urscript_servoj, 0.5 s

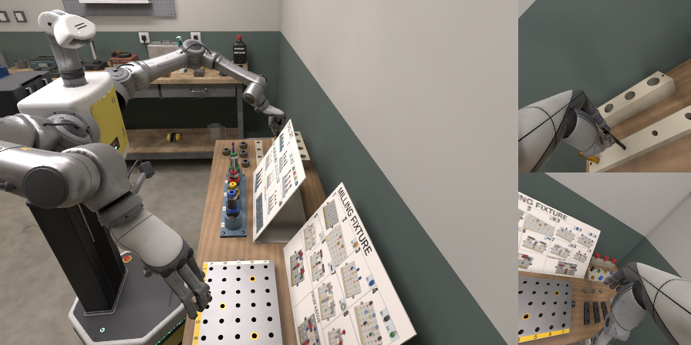R joints 46 133 -61 108 -81 43 -141, 413 -617 294, 0 0 -100, 81 -59 0, 104, tips 9 -10 133, 25 112 135, 7 113 135, -11 113 131. L joints 84 68 -100 78 -105 34 -133, 747 363 98, 7 0 -100, -100 -7 -7, 0, tips 17 -40 134, 18 -59 135, 7 -47 77, -11 -43 68. Torso joints 687. Base. Camera 524 -953 735, 8 83 -55, 100 -10 0
servoj([0.7954, 2.3248, -1.0663, 1.8905, -1.4207, 0.7587, -2.4678]) # right
rq_move(0) # right
set_thumb([0.009, -0.010, 0.133]) # right
set_index([0.025, 0.112, 0.135]) # right
set_middle([0.007, 0.113, 0.135]) # right
set_ring([-0.011, 0.113, 0.131]) # right
servoj([1.4721, 1.1859, -1.7485, 1.3603, -1.8389, 0.5864, -2.3141]) # left
rq_move(255) # left
set_thumb([0.017, -0.040, 0.134]) # left
set_index([0.018, -0.059, 0.135]) # left
set_middle([0.007, -0.047, 0.077]) # left
set_ring([-0.011, -0.043, 0.068]) # left
set_torso([0.687])
set_base([0.000, 0.000, 0.0000])

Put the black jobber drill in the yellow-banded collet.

servoj([0.7945, 2.3238, -1.0675, 1.8910, -1.4226, 0.7566, -2.4661]) # right
servoj([1.5997, 1.2400, -1.7443, 1.4902, -1.8182, 0.7006, -2.2886]) # left
rq_move(254) # left
set_thumb([0.018, -0.051, 0.130]) # left
set_index([0.019, -0.049, 0.132]) # left
set_middle([0.007, -0.048, 0.071]) # left
set_ring([-0.011, -0.044, 0.063]) # left
set_base([0.000, 0.000, 0.0002])
